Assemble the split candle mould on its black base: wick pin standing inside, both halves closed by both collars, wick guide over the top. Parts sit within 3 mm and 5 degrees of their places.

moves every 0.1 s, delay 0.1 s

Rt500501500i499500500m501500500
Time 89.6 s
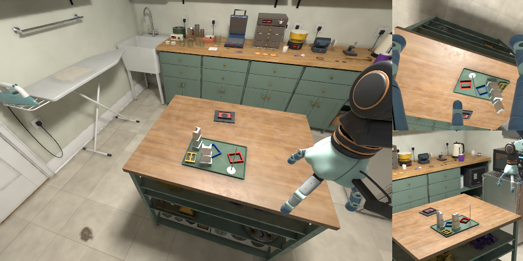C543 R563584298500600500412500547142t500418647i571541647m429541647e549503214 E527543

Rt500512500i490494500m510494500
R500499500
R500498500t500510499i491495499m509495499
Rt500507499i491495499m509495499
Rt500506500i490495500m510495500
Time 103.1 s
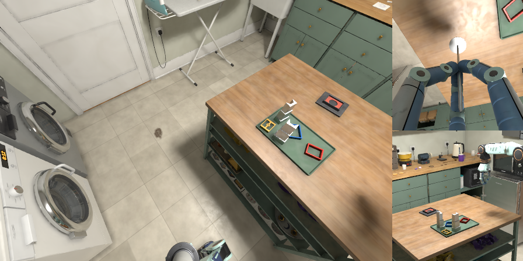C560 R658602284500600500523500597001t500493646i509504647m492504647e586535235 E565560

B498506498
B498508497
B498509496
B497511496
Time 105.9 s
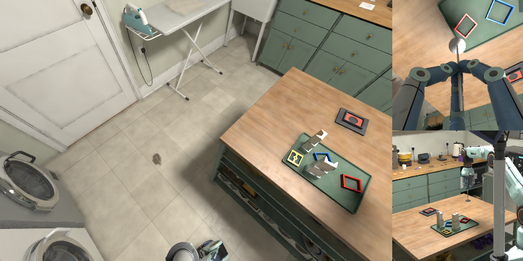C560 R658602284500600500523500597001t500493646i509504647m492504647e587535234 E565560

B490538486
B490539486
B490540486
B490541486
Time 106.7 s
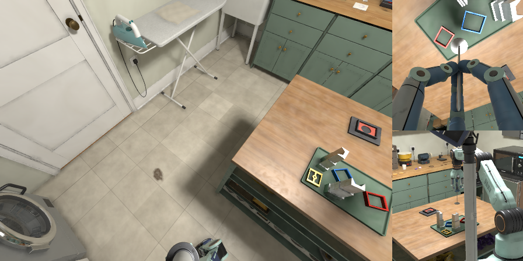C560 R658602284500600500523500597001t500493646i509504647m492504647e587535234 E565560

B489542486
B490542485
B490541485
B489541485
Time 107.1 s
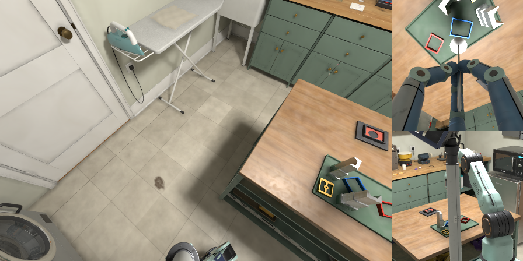C560 R658602284500600500523500597001t500493646i509504647m492504647e587535234 E565560

B489542485
B490542485
B490541486
B490540486
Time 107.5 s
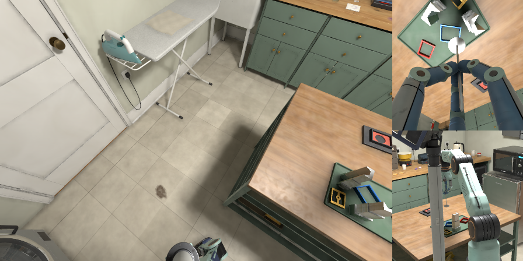C560 R658602284500600500523500597001t500493646i509504647m492504647e587535235 E565560

B490540486
B489540485
B489540486
B490539486
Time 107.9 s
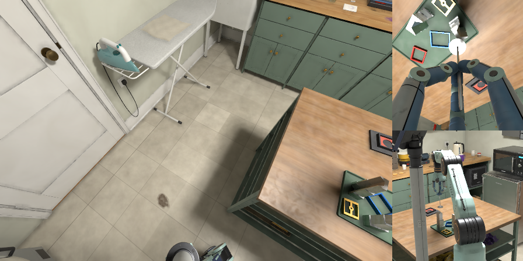C560 R658602284500600500523500597001t500493646i509504647m492504647e587535235 E565560

B491539486
B491538487
B490537487
B490536487
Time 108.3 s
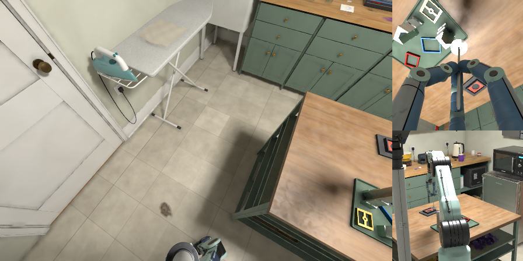C560 R658602284500600500523500597001t500493646i509504647m492504647e587535234 E565560

B491535487
B491534488
B492534488
B492533489
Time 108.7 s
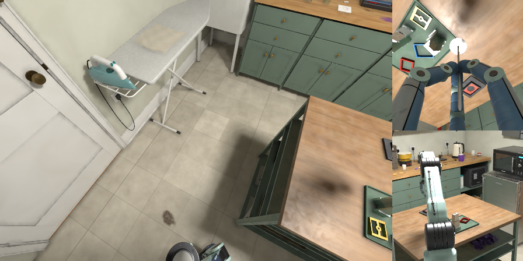C560 R658602284500600500523500597001t500493646i509504647m492504647e587535234 E565560

B492531489
B492530489
B492530489
B492529490
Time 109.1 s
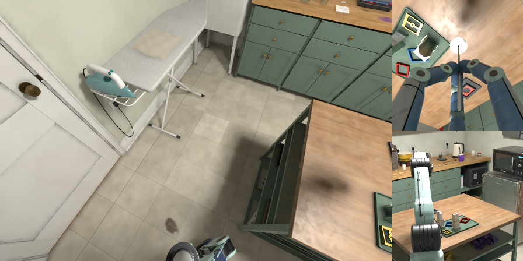C560 R658602284500600500523500597001t500493646i509504647m492504647e587535234 E565560

B493527491
B493526491
B494525491
B494524491
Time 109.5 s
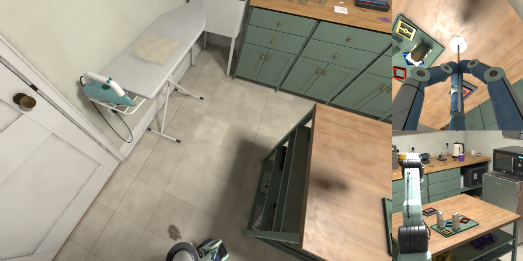C560 R658602284500600500523500597001t500493646i509504647m492504647e587535234 E565560

B494522492
B494521493
B495519493
B496518493
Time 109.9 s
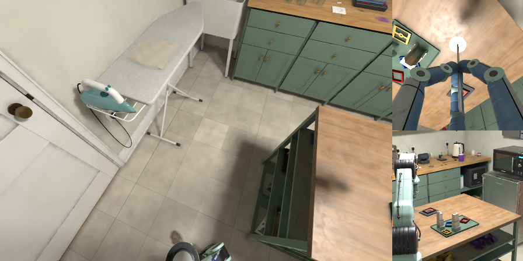C560 R658602284500600500523500597001t500493646i509504647m492504647e587535234 E565560

B496517494
B496516495
B496514495
B497512496
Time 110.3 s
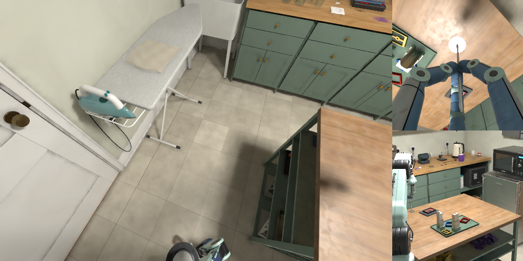C560 R658602284500600500523500597001t500493646i509504647m492504647e586535234 E565560

B497511496
B497509497
B498508497
B498506498
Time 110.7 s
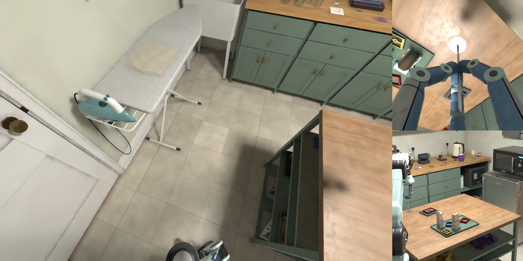C560 R658602284500600500523500597001t500493646i509504647m492504647e587535234 E565560

B499505498
B499503499
hold
hold
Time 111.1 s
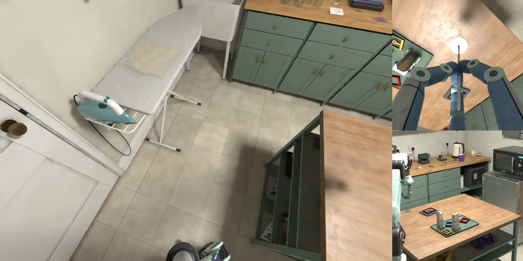C560 R658602284500600500523500597001t500493646i509504647m492504647e587535234 E565560

hold
hold
hold
hold
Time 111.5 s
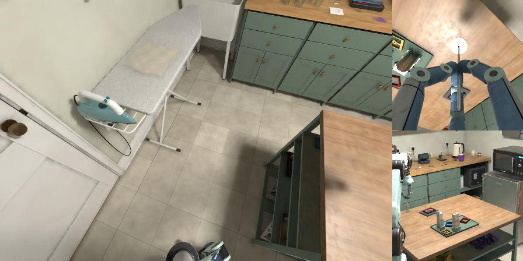C560 R658602284500600500523500597001t500493646i509504647m492504647e587535234 E565560

B501502498
B501504496
B502507493
B504510491
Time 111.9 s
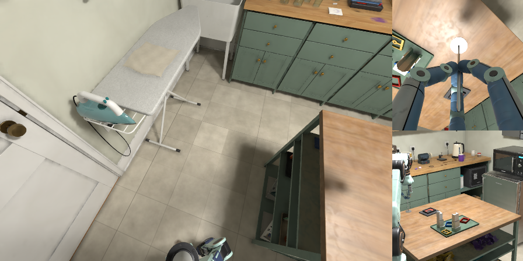C560 R658602284500600500523500597001t500493646i509504647m492504647e587535235 E565560

B505513488
B506516485
B507519483
B507521481
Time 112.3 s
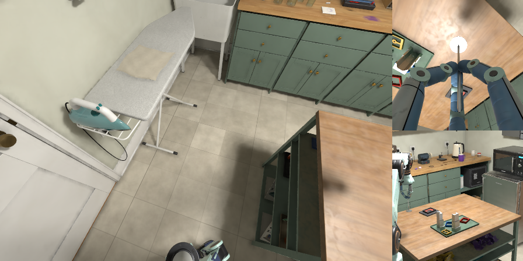C560 R658602284500600500523500597001t500493646i509504647m492504647e587535235 E565560

B508523478
B509525476
B511528474
B511530472
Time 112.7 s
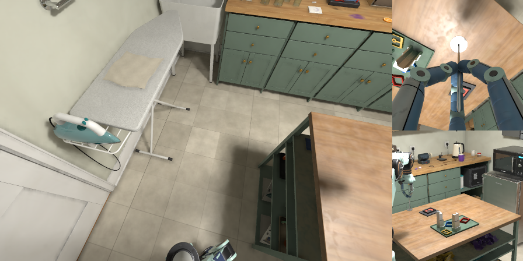C560 R658602284500600500523500597001t500493646i509504647m492504647e587535235 E565560

B512532470
B513533469
B513534467
B513536466
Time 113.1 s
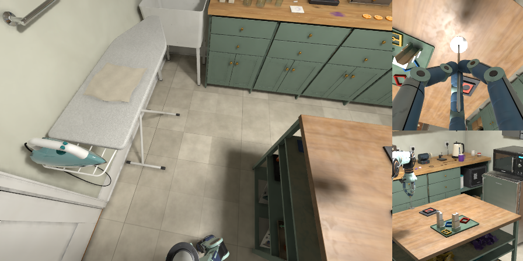C560 R658602284500600500523500597001t500493646i509504647m492504647e587535235 E565560

B514537465
B515538464
B515539463
B515539464
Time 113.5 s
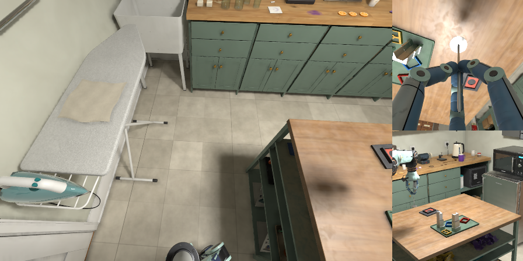C560 R658602284500600500523500597001t500493646i509504647m492504647e587535235 E565560

B515539463
B515539463
B515539463
B515538464
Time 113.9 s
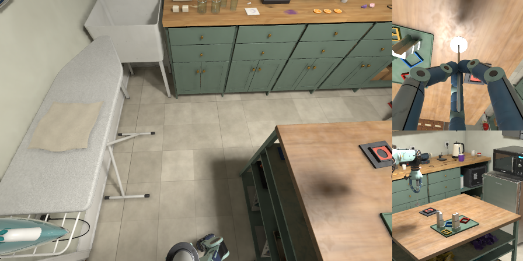C560 R658602284500600500523500597001t500493646i509504647m492504647e587535235 E565560

B514538464
B514538464
B514536466
B514536467
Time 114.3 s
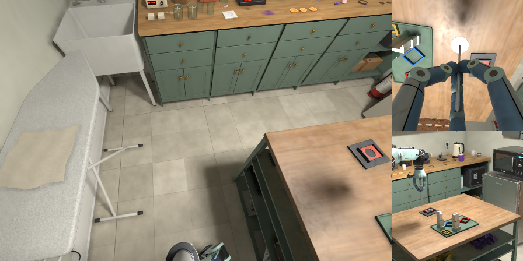C560 R658602284500600500523500597001t500493646i509504647m492504647e587535234 E565560

B513535467
B512533469
B512531471
B511529473
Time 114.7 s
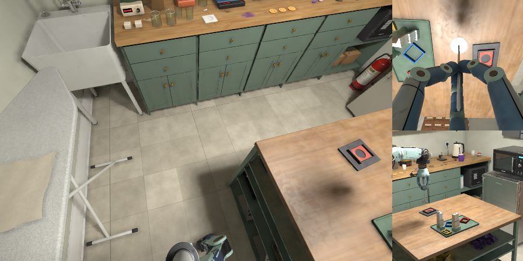C560 R658602283500600500523500597001t500493646i509504647m492504647e587535234 E565560

B510527474
B509525476
B508523479
B507520481
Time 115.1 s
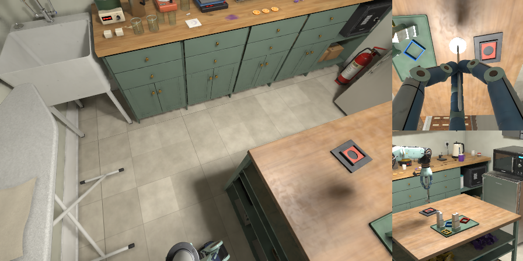C560 R658602284500600500523500597001t500493646i509504647m492504647e587535234 E565560

B506517484
B506515486
B505512488
B503509491
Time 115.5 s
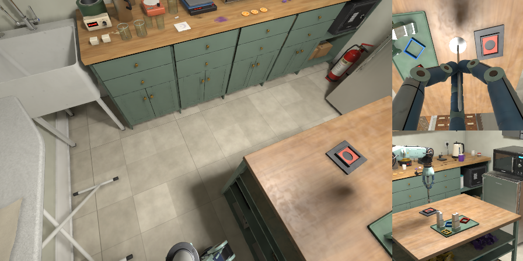C560 R658602284500600500523500597001t500493646i509504647m492504647e587535234 E565560

B502507494
B501504497
hold
hold
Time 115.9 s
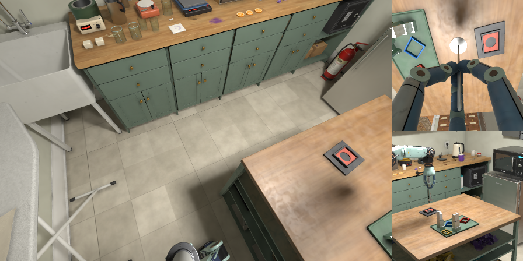C560 R658602284500600500523500597001t500493646i509504647m492504647e587535234 E565560

hold
hold
hold
E496499
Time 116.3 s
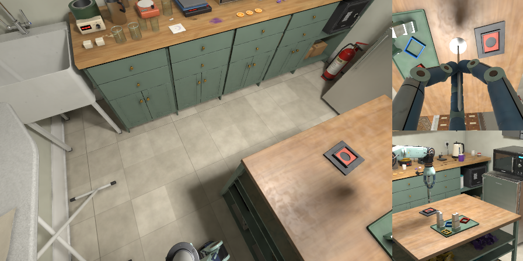C560 R658602284500600500523500597001t500493646i509504647m492504647e587535235 E565560

E479495
E452488
E419481
E389474
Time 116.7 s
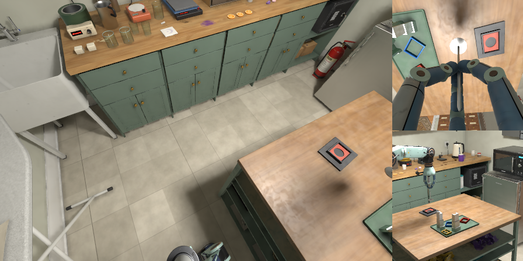C559 R654602295500600500516500599001t500493646i509504647m492504647e587535241 E561559

E364468
E350465
E344463
E349465
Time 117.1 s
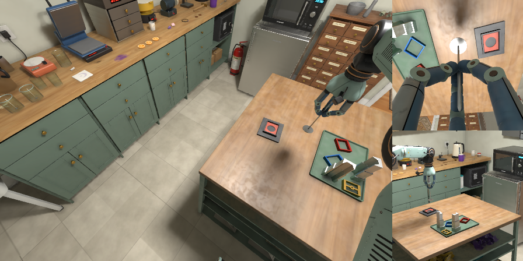C551 R603604364500600500463500593001t500493646i509504647m492504647e572537283 E530552

E362468
E385473
E415480
E450488
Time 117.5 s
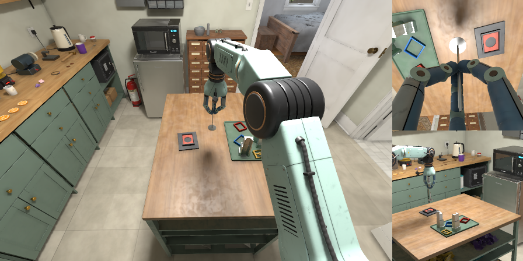C543 R508606399500600500416500555001t500493646i509504647m492504647e530540315 E495544

hold
hold
hold
hold
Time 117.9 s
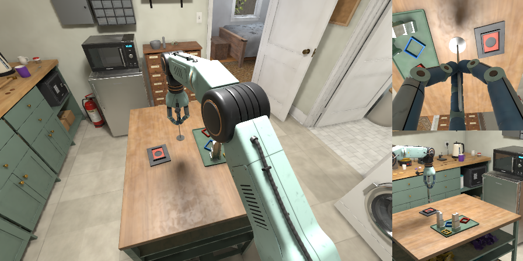C541 R480607397500600500408500540001t500493646i509504647m492504647e515541318 E485541

hold
hold
R498501500500499500500
R496503501501497500500
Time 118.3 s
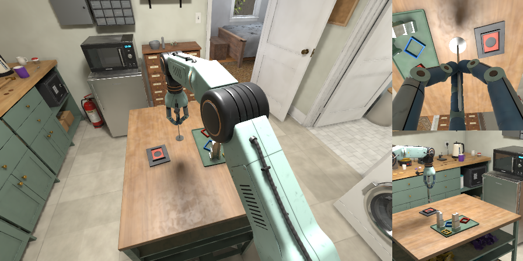C541 R479607397500600500408500540001t500493646i509504647m492504647e515541318 E485541

R492507502502495500500
R488511502502492500500
R482517503503488500500
R476521505504484500500
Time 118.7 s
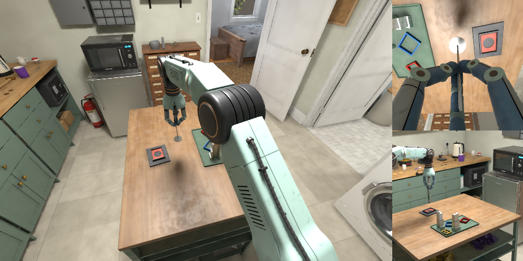C541 R476610398500600502405499532001t500493646i509504647m492504647e513542319 E485541

R470526505506481500500
R468529506506479501500
R466530506506478502500
R467530507506478502500
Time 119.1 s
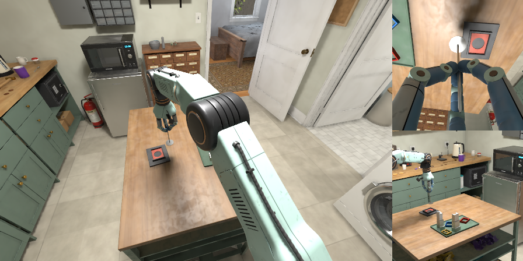C541 R464621401499600509400498505001t500493646i509504647m492504647e507548320 E485541

R470527506506480502500
R475524505505483502500
R481519503504487502500
R487514503503490502500
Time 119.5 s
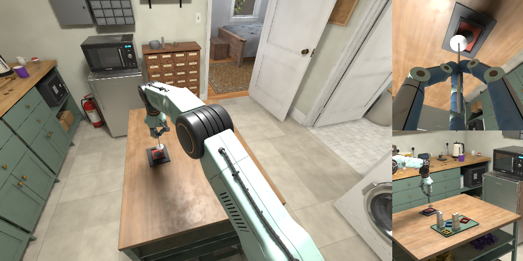C541 R451633404493599516403497476001t500492646i509504647m492504647e501556322 E485541

R492509502502494502500
R496505501501497501500i497498499
R499502500
Ri497499498
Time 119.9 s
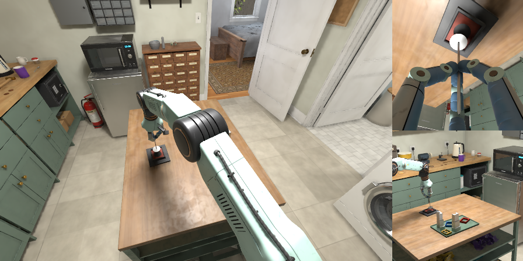C541 R446637404489598518406496465001t500492646i509504647m492504647e500559322 E485541

hold
hold
R500504498
R500508497
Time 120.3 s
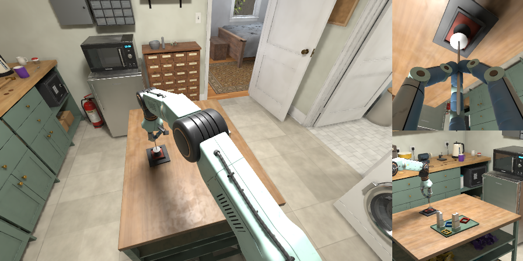C541 R446638404489598518406496465001t500492646i509504646m492504647e500559322 E485541

R499510497
R500510498
R500509499
R500507499
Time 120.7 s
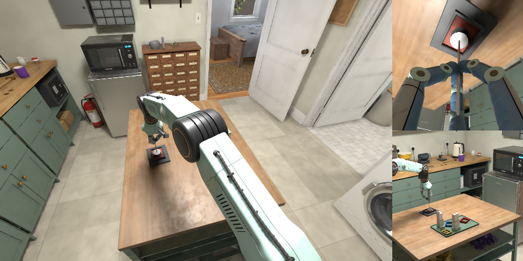C541 R446642403489598518406496465001t500492646i509504646m492504647e500559322 E485541

R502504496
R504502494
R505500492i498500499
R506500492
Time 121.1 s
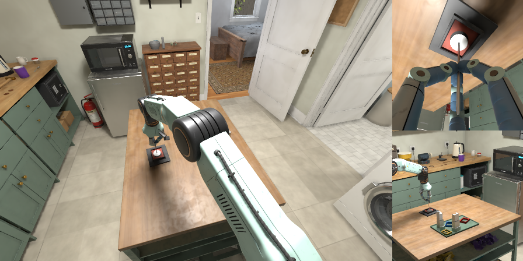C541 R447643402489598518406496465001t500492646i509504646m492503647e500557321 E485541

R504500495
hold
R497501504
R494501509
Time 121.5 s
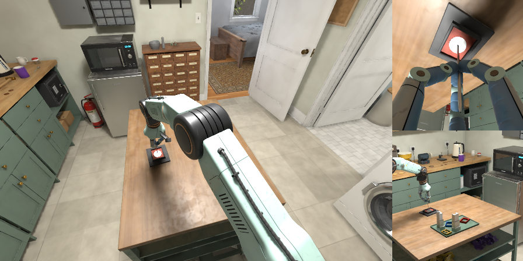C541 R449644400489598518406496465001t500492646i509504646m492503647e501554320 E485541

R493501511
R494501510i498499500
R496501506i499500500m501500500
Rt500499500i501501500m499501500
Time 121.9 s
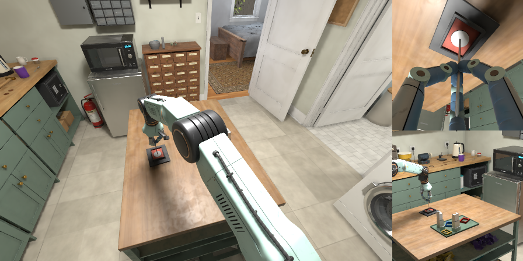C541 R446644404489598517406496465001t500492646i509504647m492503647e499560323 E485541

Rt500496500i503502500m497502500
Rt500494500i505503500m495503500
Rt500487501i510507500m488507500
Rm490506500
